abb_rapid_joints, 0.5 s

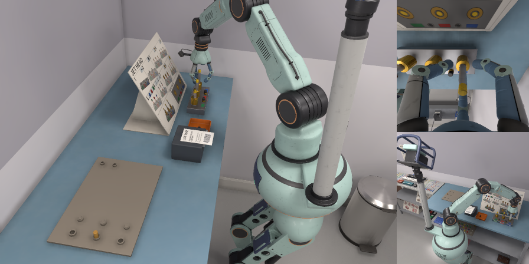R joints 52 41 80 7 54 64, 351 -465 88, 0 0 -100, -50 -87 0, 44, tips 0 -30 147, 26 14 146, -26 15 146. Torso joints 282. Base. Camera 209 908 807, 7 -80 -60, -99 -13 6
MoveAbsJ [52.0,41.1,80.4,7.4,53.9,63.8], vmax, fine, tool0;
g_MoveTo 43.7;
Set_thumb [0.0,-29.7,146.7];
Set_index [25.9,14.5,146.3];
Set_middle [-26.0,15.5,146.2];
Set_torso [282.2];
Set_base [0.0,0.0,0.0];

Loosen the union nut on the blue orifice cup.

MoveAbsJ [51.8,42.8,81.0,7.7,51.4,63.6], vmax, fine, tool0;
g_MoveTo 43.8;
Set_thumb [0.0,-29.6,146.7];
Set_index [25.9,14.6,146.3];
Set_middle [-26.1,15.5,146.1];
